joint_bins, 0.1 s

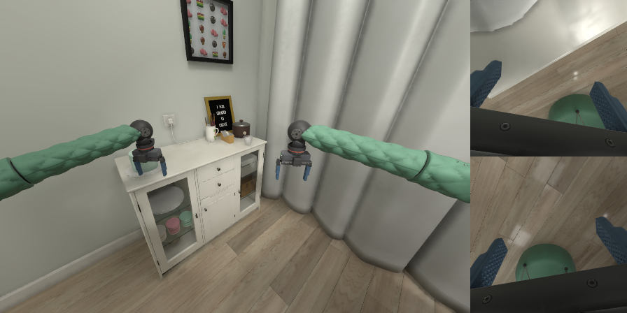R joints 90 46 -81 106 92 -98 60, 757 -199 811, 0 0 -100, 0 -100 0, 110. L joints 86 64 -77 101 89 -98 37, 767 447 799, 0 0 -100, 0 -100 0, 110. Torso joints 402. Camera 153 8 1193, 90 6 -43, 7 -100 0

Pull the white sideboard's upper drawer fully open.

128 128 128 128 128 128 128 162 128 128 128 128 128 128 128 255 128
